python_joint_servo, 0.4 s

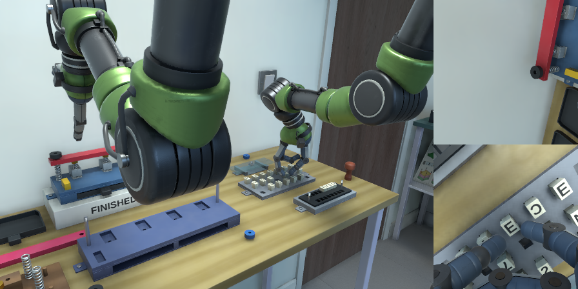R joints 10 12 74 -33 -99 -69, 504 -343 55, 5 6 -100, 52 85 8, 0, tips 0 -8 145, 12 22 147, -12 -22 98. L joints 0 9 113 0 -105 0, 636 221 302, 83 0 -55, -55 0 -83, 126, tips 0 75 145, 12 -74 147, -12 -74 147. Torso joints 842. Base. Camera -135 384 471, 77 -55 -34, -58 -82 2
right.servo_j([0.169, 0.208, 1.295, -0.578, -1.725, -1.211])
right.gripper.move(0.000)
right.move_thumb(0.000, -0.008, 0.145)
right.move_index(0.012, 0.022, 0.147)
right.move_middle(-0.012, -0.022, 0.098)
left.servo_j([0.000, 0.151, 1.969, -0.003, -1.829, -0.002])
left.gripper.move(0.126)
left.move_thumb(0.000, 0.075, 0.145)
left.move_index(0.012, -0.074, 0.147)
left.move_middle(-0.012, -0.074, 0.147)
torso.move(0.842)
base.move(0.000, 0.000, 0.000)

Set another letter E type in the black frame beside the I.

right.servo_j([0.159, 0.235, 1.229, -0.602, -1.682, -1.284])
right.move_index(0.012, 0.021, 0.147)
